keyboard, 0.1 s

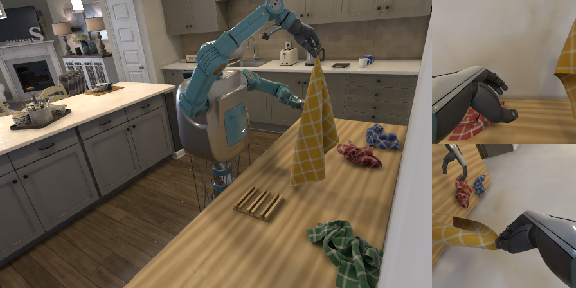R 343 168 1041, 32 76 -56, 83 6 56, 0, tips 14 43 124, 22 48 125, 5 48 125. L 437 524 1289, 9 63 -77, -90 38 20, 50, tips 15 -14 124, 21 -79 125, 4 -79 125. Base. Camera 1616, -5 43 90, 99 11 0

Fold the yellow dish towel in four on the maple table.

R> d2 w1 e2 L> a4 r3 s8 k2 q2 j1
